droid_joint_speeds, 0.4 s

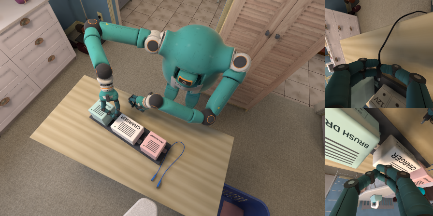R joints 39 99 -14 123 -91 60 110, 480 -326 969, 46 21 -86, -42 91 -1, 0, tips 0 -6 144, 12 2 146, -12 2 146. L joints 80 4 -52 89 -114 74 158, 347 -267 886, -15 -63 -77, 25 72 -64, 4, tips 0 12 129, 12 -9 130, -12 -11 131. Torso joints 433. Base. Camera 774 -21 1752, -47 -8 -88, -29 95 7

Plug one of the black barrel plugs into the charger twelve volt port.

[0.00, 0.00, 0.00, 0.00, 0.00, 0.00, 0.00, 1.00, 0.000, 0.000, 0.000, 0.000, 0.000, 0.000, 0.000, 0.000, 0.000, 0.08, -0.05, 0.06, -0.40, 0.12, -0.07, -0.32, 1.00, 0.000, 0.000, 0.000, 0.000, 0.000, 0.000, 0.000, 0.000, 0.000, 0.000, 0.000, 0.000, 0.000]
